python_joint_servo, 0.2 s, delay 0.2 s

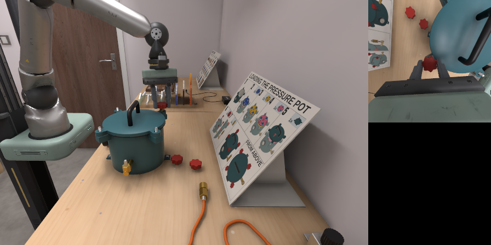R joints 34 20 33 99 -21 62 -104, 537 -100 170, 5 -14 -99, -94 -34 0, 35. Torso joints 480. Base. Camera 619 -741 396, 0 91 -42, 100 1 1
arm.servo_j([0.596, 0.357, 0.569, 1.727, -0.368, 1.081, -1.808])
arm.gripper.move(0.035)
torso.move(0.480)
base.move(0.000, 0.000, 0.000)

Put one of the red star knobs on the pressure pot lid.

arm.servo_j([0.603, 0.357, 0.572, 1.726, -0.358, 1.080, -1.818])
arm.gripper.move(0.046)
